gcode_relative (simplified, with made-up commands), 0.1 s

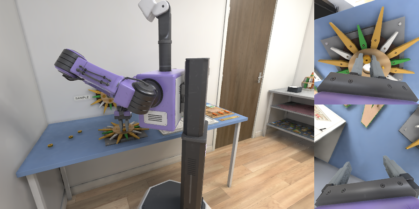R 400 -319 77, 0 0 -100, 4 100 0, 94. L 315 11 45, 1 0 -100, 95 31 1, 24. Base. Camera -176 722 455, 34 -89 -29, -94 -35 -2

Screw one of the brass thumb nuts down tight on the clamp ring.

T2 G91 G1 X0.0 Y0.0 Z0.0 A0.0 B0.0 C0.0 S38.9
